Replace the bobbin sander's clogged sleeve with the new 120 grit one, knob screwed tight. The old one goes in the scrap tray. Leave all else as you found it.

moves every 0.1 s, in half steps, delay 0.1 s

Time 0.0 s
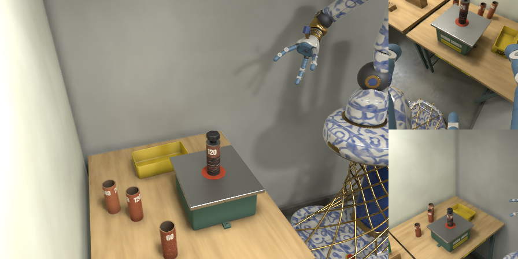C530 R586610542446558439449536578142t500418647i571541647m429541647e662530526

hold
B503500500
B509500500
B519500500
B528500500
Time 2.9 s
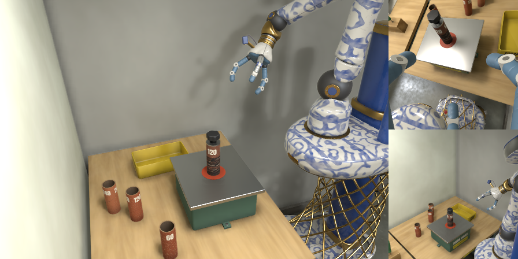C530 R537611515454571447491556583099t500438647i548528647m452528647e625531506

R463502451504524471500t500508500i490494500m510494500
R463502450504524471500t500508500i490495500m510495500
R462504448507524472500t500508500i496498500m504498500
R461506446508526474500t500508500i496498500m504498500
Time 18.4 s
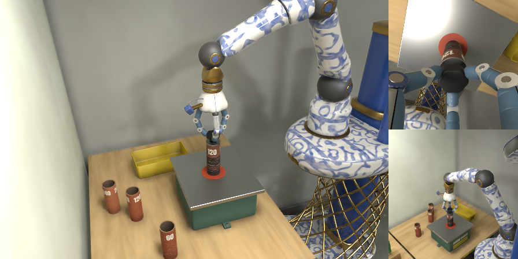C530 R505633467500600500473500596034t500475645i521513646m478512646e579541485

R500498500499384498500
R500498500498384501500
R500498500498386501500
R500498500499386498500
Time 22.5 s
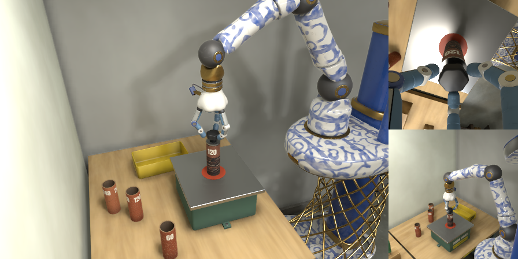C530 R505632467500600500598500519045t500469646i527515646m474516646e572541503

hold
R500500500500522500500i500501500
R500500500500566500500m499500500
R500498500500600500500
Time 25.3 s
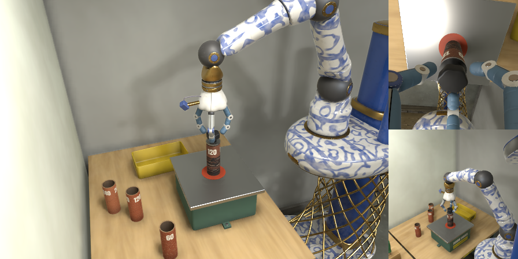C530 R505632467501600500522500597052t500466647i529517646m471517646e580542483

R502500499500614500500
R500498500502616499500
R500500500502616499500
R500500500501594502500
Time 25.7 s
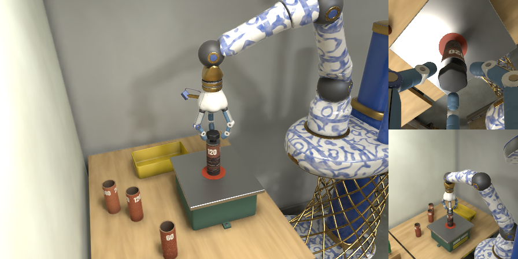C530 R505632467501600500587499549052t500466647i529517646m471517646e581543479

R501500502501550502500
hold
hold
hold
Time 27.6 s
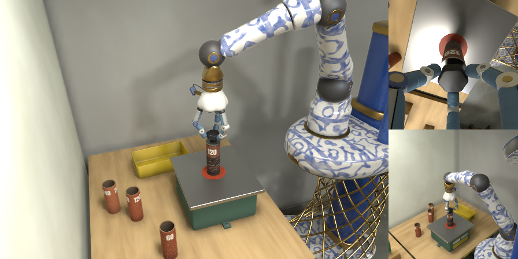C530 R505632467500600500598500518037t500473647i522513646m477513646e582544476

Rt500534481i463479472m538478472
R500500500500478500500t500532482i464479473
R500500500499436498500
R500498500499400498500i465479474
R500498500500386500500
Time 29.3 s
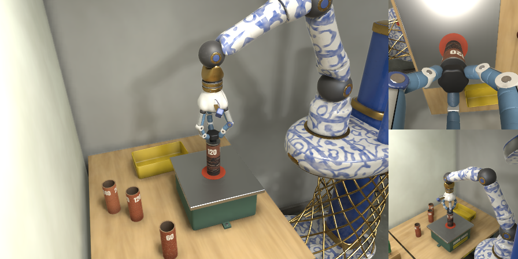C530 R505632467500600500403500524034t500476646i521513645m478513646e578540490

R498498501499384498500
R498498501499384498500
R498498501500384500500
R500498500500384500500
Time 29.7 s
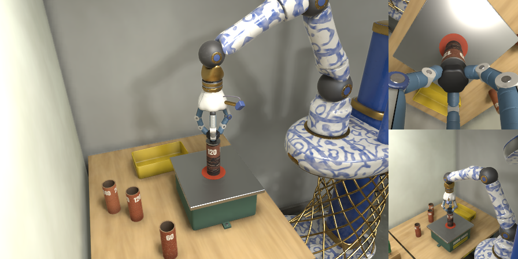C530 R505632467501600500417500444034t500476646i521512645m478513646e576540494

R498498501500386500500
R498498501500384500500e496500508
R500498500500384500500
R500498500500384500500
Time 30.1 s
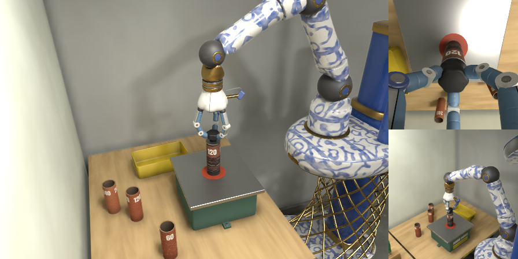C530 R505632467500600500486500401033t500476646i521512645m478513646e576540496

R500498500500386500500
R500498500500386500500
R499498498500384500500
R499498498500384500500
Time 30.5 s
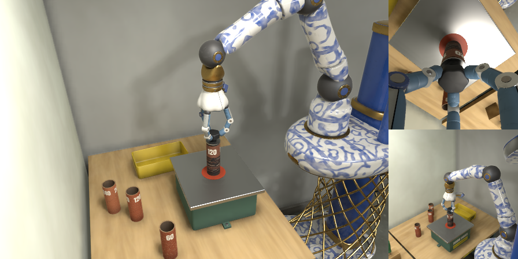C530 R505632468500600500564500423033t500476646i521513645m478513646e575540499

R500498500500386500500
R500498500500386500500
R500498500500406500500
R500498500500448500500
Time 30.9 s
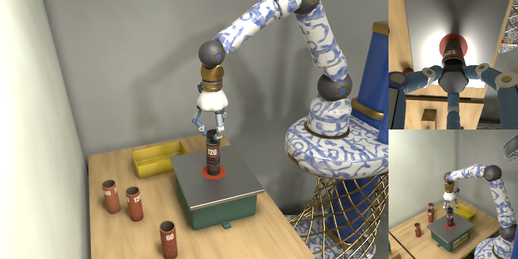C530 R505632467500600500600500496033t500476646i521513645m478513646e573540503

hold
hold
Rt500525488i470483481m531481480
Rt500510496i487493494m513492494
Rt500499500i500500501m500500501
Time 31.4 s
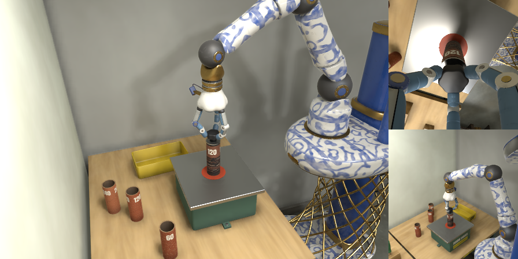C530 R505632467500600500598500519034t500475646i521513646m478513646e572540503

Rt500499500i501500500m499500500
Rt500499500i501501500m499501500
Rt500499499i501501499m499501499
Rt500495500i504502500m496502500
Rt500493500i506503500m494503500
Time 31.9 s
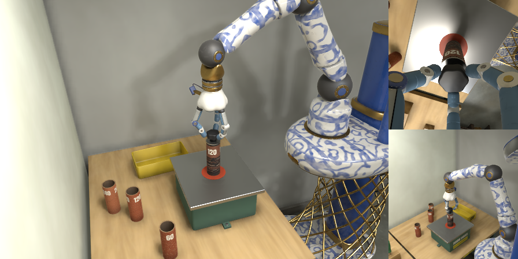C530 R505631467500600500598500518039t500473646i524514646m476515646e573540503

Rm495502500
hold
R500500500500504500500m499500500
R500500500500542500500
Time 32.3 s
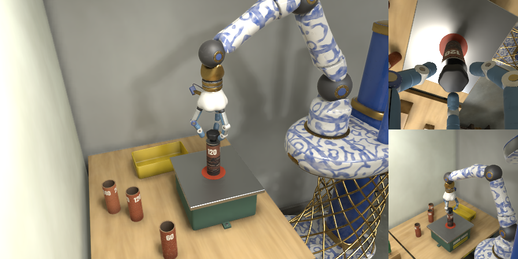C530 R505631467500600500598500518052t500466646i529517646m471517646e573540503

R500500500500586500500
R500498500500610500500
R502498499500614500500
R500500500500614500500
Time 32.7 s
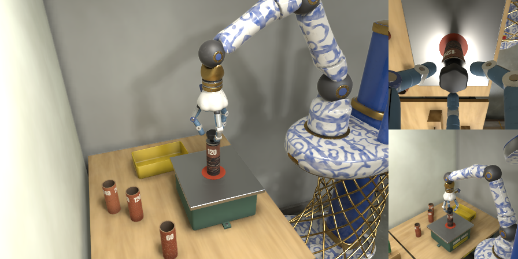C530 R505632467500600499595500468052t500466646i530517646m470517646e573540501

R500500500500616500500
R500500500502616499500
R500500500502614499500
R500500500500614500500
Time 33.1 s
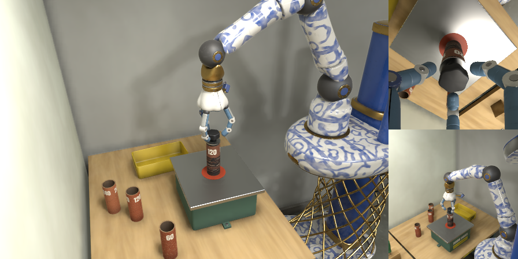C530 R505632467500600500540500408052t500466646i530517646m470517646e575540498

R500498500500614500500
R500498500500616500500
R500500500500616500500
R501500502500616500500
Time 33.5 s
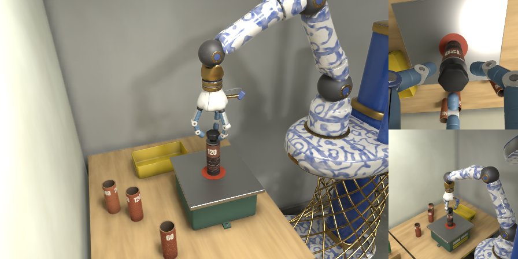C530 R505631467501600500458500409052t500466646i530517646m470517646e576540495

R501500502500614500500
R500500500501614502500
R500500500501614502500
R500500500500616500500
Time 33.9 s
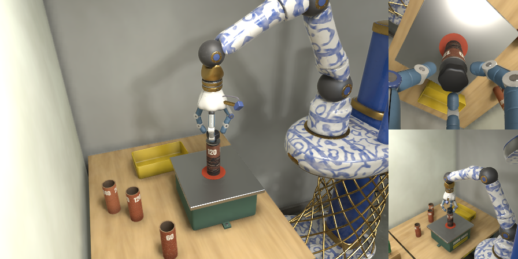C530 R505632467500600500405500470052t500466646i530517646m470517646e577540493

R500500500500616500500
R500500500500614500500e506502476
R500500500500614500500
R500500500500616500500
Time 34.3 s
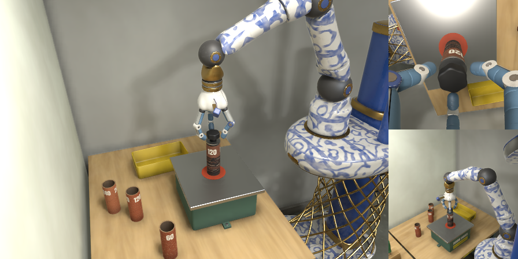C530 R505632467500600500414500551052t500466646i530517646m470517646e578540489

R501500502500616500500
R500498500501614502500
R500500500503614501500
R500500500500614500500
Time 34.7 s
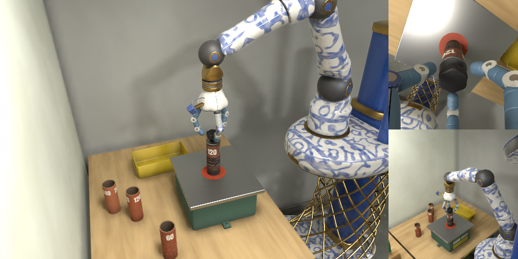C530 R505632467500600500481500598052t500466646i530517646m470517646e580541485

R500500500500614500500
R500500500500614500500
R500500500500616500500
R500500500500616500500
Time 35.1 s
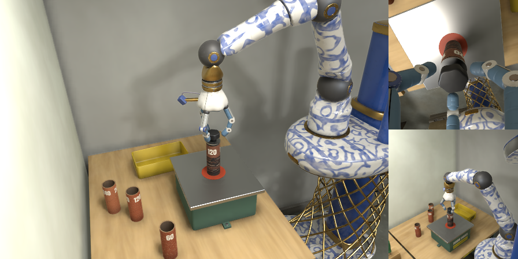C530 R505632467500600500559500580052t500466646i530517646m470517646e581542481

R502500499502610499500
R502500499502572499500
R500500500500530500500
hold
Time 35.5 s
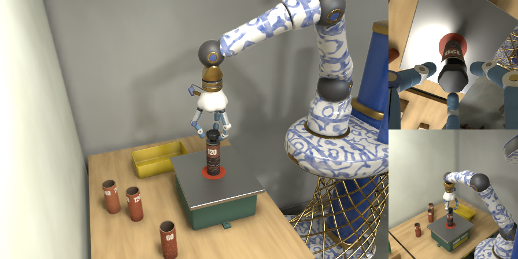C530 R505632467501600500598499521052t500466646i530517646m470517646e582544476

hold
Rt500501500i499499500m502499500
Rt500504500i497498500m504498500
hold
Rt500504500i496498500m504498500
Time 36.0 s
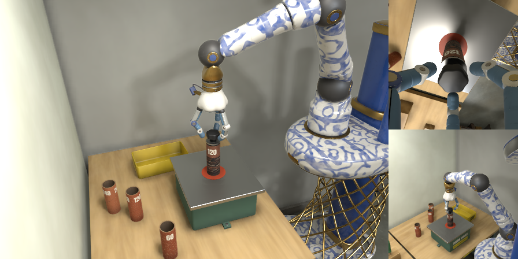C530 R505632467501600499598499518050t500467646i529516646m472516646e582544476

Rt500504500i497498500m504498500
Ri497498500m504498500
Rt500504500i497498500m504498500
Rt500504500i497498500m500501500
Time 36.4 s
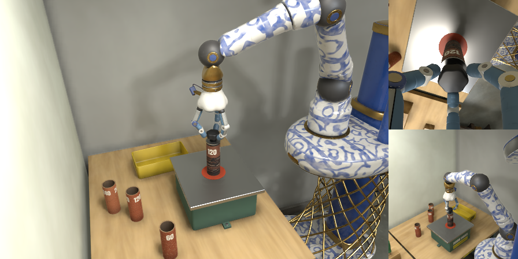C530 R505632467501600499598499518039t500472646i525514646m476514647e582544476

Rt500499500i496498500m499500500
Rt500510496i487493495m514492494
Rt500520491i476486487m527484485
Rt500523489i473485483m530483482
R500498500500494500500t500522490m528484483
R500498500500458500500
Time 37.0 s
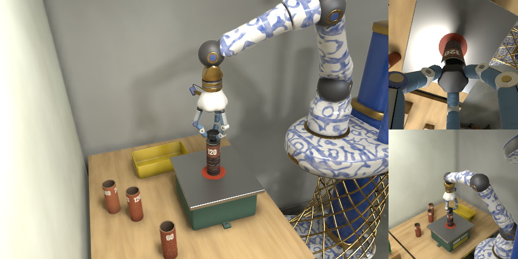C530 R505632467501600499598499519034t500475646i522512646m478513646e582544476

R500498500500414500500i474485484
R500498500500390500500
R500498500500386500500t500524488i471483481m531482480
R500498500500384500500t500527486i467482478m534480476
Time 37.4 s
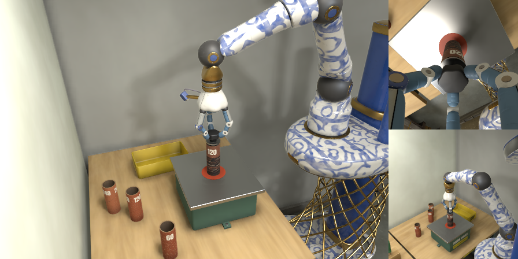C530 R505632467501600500570500572034t500475646i522512646m478513646e581542479

R500498500500384500500t500530484i465480474m537478472
R500498500498386501500
R501498502498386501500
R501498502500384500500
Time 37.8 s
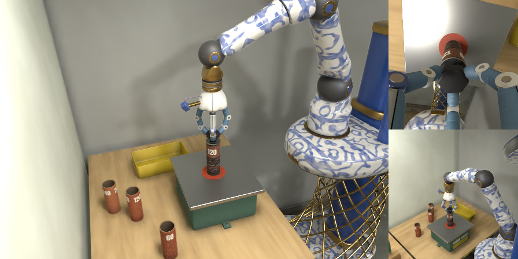C530 R505632467500600500493500600034t500475645i521512646m478512646e580541484

R500498500500384500500
R501498502500386500500
R501498502500386500500
R501498502499384498500
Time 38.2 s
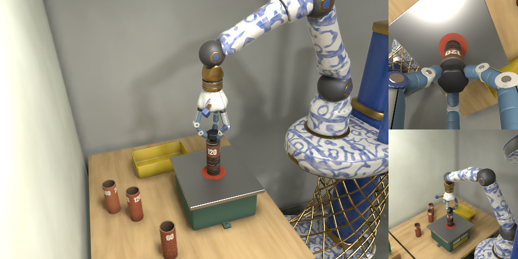C530 R505632467500600500421500562034t500475645i521512646m478512646e579540488

R501498502499384498500
R501498502500384500500
R500498500500386500500
R500498500499386498500
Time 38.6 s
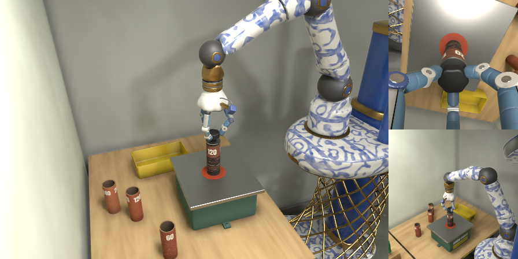C530 R505632467500600500402500483034t500475645i521512646m478513646e577540492

R500500500499386498500
R500500500500384500500
R500498500500384500500
R498498501499384498500
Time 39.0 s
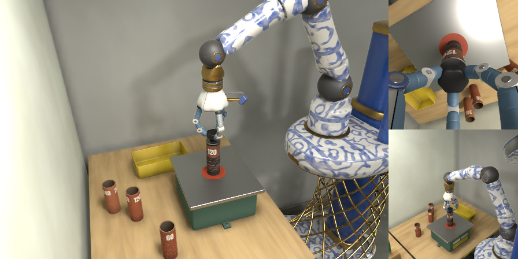C530 R505632467500600500447500415034t500475645i521512645m478513646e576540495

R500500500499384498500e496502508
R500500500500386500500
R500500500500386500500
R500500500500386500500
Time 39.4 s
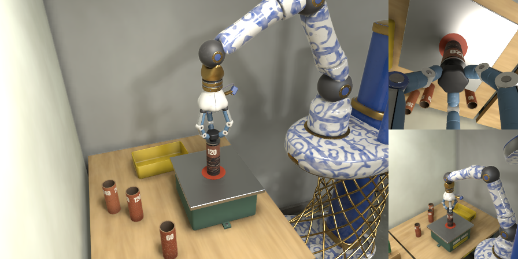C530 R505632467500600500527500404034t500475645i521512645m478513646e575540497

R500498500500384500500
R500498500500384500500
R500500500499384498500
R500500500499386498500
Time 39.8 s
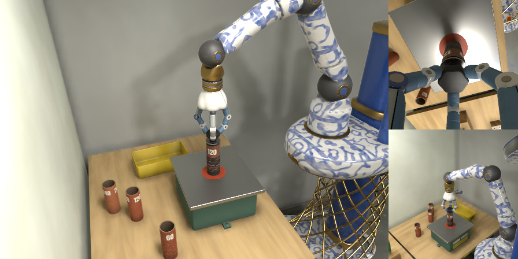C530 R505631467500600500590500456034t500475645i521512645m478513646e574540500

R500500500500390500500
R500496500500426500500
R500492500
R500492500498496501500
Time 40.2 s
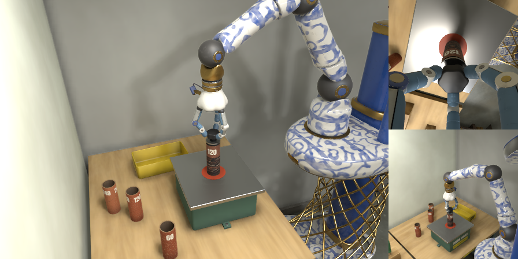C530 R505631467501600500598499518034t500475645i521512645m478513646e572541503

Rt500525487i469483479m532480478
R501500502500500500500t500520490i474486484m527483483
R500500500
R500498500
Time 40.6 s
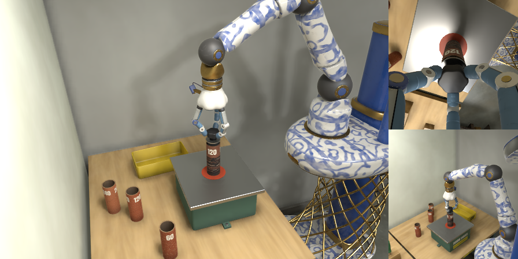C530 R505631467500600500598500519034t500475645i521512646m478512646e573540503

R501486502
R502476506500502500500
R512478528500510500500
R524492555500518500500t500524488i471484481m531482479
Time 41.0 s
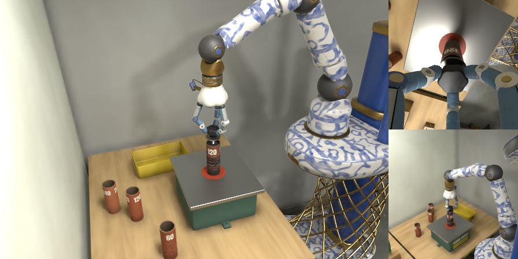C530 R506627468500600500598500517034t500475645i521512645m478512646e574540504

R533520575500522500500t500527486i468482478m535480476
R536548583500524500500t500530484i465480474m537478472
R532570578500524500500
R531582568500522500500
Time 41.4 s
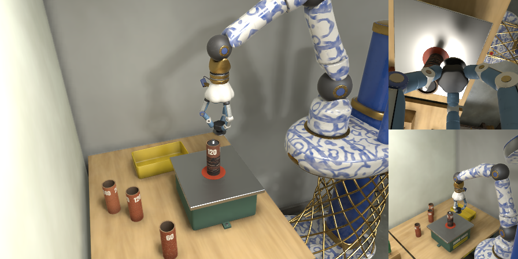C530 R512634484500600499600500501034t500475645i521512645m478512646e581536508

R523594551502516499500
R517598534502510499500
R509584520
R505566509500502500500
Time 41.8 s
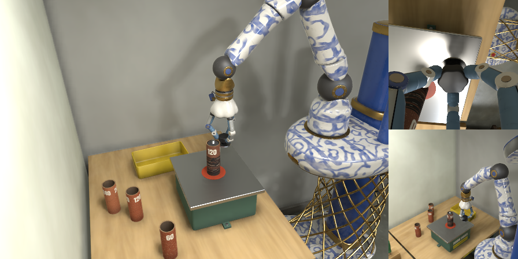C530 R516654494501600500600499491034t500475645i521512645m478512646e577538510

R501544502
R500530500
R500514500t499528485i466482476m535479474
Rt499522489i472485483m529483481
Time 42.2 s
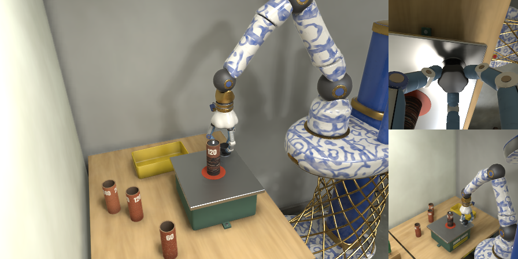C530 R516663494501600500600499490034t500475645i521512645m478512646e571541510

Rt499524488i471484481m531482480
Rt499527486i467482478m534480476
Rt500523489i471484482m530482481
Rt500509497i488494495m512492495
Rt500499500i500500501m500500501
Rt500499500i501500500m499500500
Rt500498500i501501500m499501500
Ri501501499m499501499
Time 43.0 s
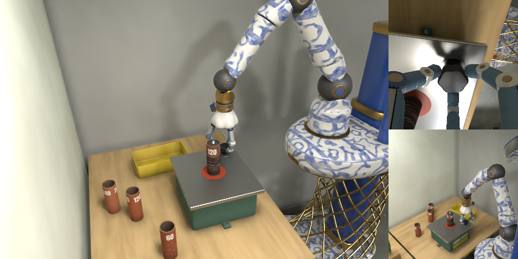C530 R516662494500600500600500490038t500473646i523513646m477513647e571541510

Rt500495500i504503500m495503500
Rt500487500i511507500m489507500
Ri511507501m489506501
Rm493504500
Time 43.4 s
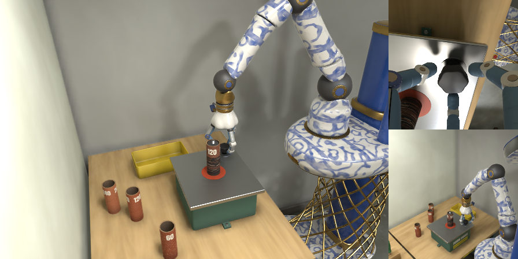C530 R516663494500600500600499490055t500464646i530517646m469518646e570541510

Ri503502500
Rt500500501
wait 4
R500496500
R500480500
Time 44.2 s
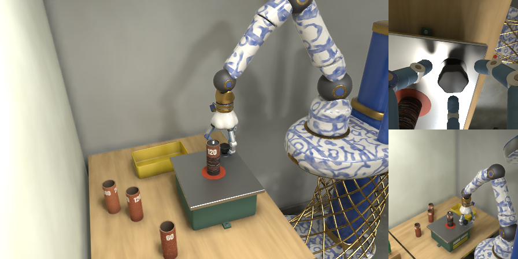C530 R516663494500600500600500490065t500460647i535520646m465520646e570541510

R499460498
R497436492499500503500
R494420483498502507500
R488416466496502512500
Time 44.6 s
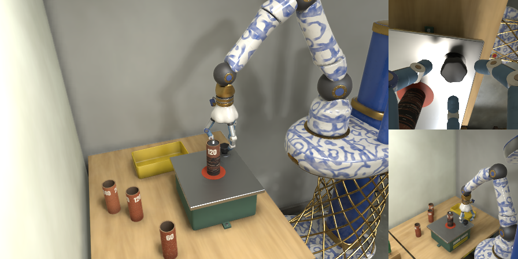C530 R516655494500600500600500490065t500460647i535520646m465520646e576538510

R481420452492502518500
R476430439489502523500
R472440429489502527500
R471454425489502527500
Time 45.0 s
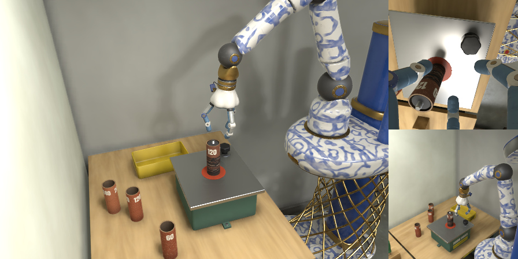C530 R512638484487599495599512488065t500460647i535520646m465520646e587534509

R472472427489502527500
R478502444490502520500
R488528466494502513500
R495546487
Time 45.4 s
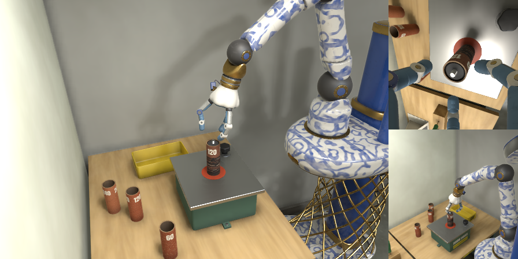C530 R506632469469594488595529485065t500460647i535520646m465520646e590533506

R499550496499500503500
R500548500
R500542500
R500526500
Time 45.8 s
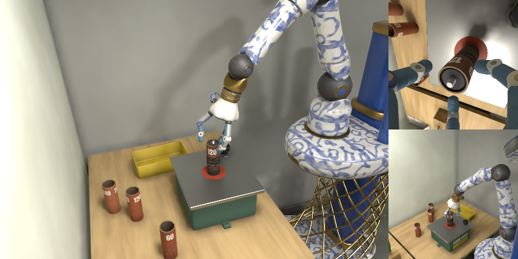C530 R506642468467593487594531484065t500460647i535520646m465520646e585535505

hold
hold
hold
Rt500503500i499499500m502499500
